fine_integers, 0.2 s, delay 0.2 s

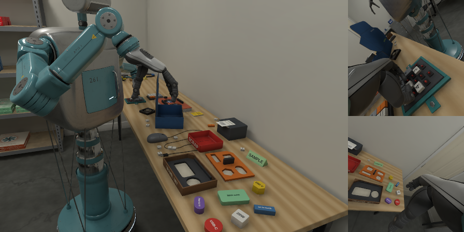R 560 -221 1162, 3 1 -100, 94 34 3, 96, tips 15 -12 123, 21 106 124, 4 106 125. L -118 597 831, 5 0 -100, -74 67 -3, 6, tips 18 -31 107, 18 -62 107, 6 -43 71. Base. Camera 902 -759 1358, -42 83 -38, 88 47 3
55981,-22078,116197,17911,25596,448,9600,1504,-1201,12308,2121,10563,12425,405,10632,12533,-11776,59738,83059,-12499,28321,-247,632,1755,-3111,10667,1794,-6186,10735,598,-4300,7128,0,0,0

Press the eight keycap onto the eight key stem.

55997,-22048,116193,17910,25597,445,9600,1500,-1198,12309,2123,10560,12426,403,10630,12534,-11543,59860,83058,-12633,28602,-491,516,1751,-3066,10591,1798,-6055,10756,639,-4396,7375,16,-16,0
